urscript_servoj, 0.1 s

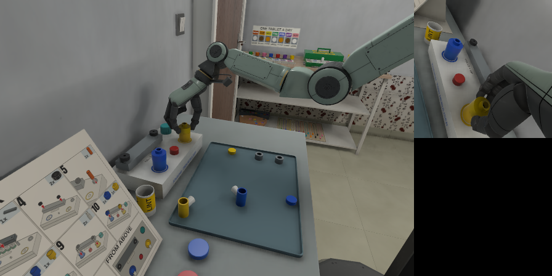R joints 24 38 63 30 -78 -54, 746 -176 907, 1 0 -100, 87 49 1, 32, tips 20 30 148, 31 82 149, 7 81 148, -13 51 69. Torso joints 691. Base. Camera 581 572 1291, 10 -87 -49, -99 -13 4
servoj([0.4201, 0.6623, 1.0965, 0.5190, -1.3610, -0.9355])
rq_move(184)
set_thumb([0.020, 0.030, 0.148])
set_index([0.031, 0.082, 0.149])
set_middle([0.007, 0.081, 0.148])
set_ring([-0.013, 0.051, 0.069])
set_torso([0.691])
set_base([0.000, 0.000, 0.0000])

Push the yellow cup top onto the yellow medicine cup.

servoj([0.4191, 0.6674, 1.0494, 0.5211, -1.3283, -0.9545])
rq_move(217)
set_thumb([0.025, 0.071, 0.131])
set_index([0.028, 0.059, 0.142])
set_middle([0.007, 0.062, 0.141])
set_ring([-0.013, 0.051, 0.068])
set_base([0.000, 0.000, -0.0001])
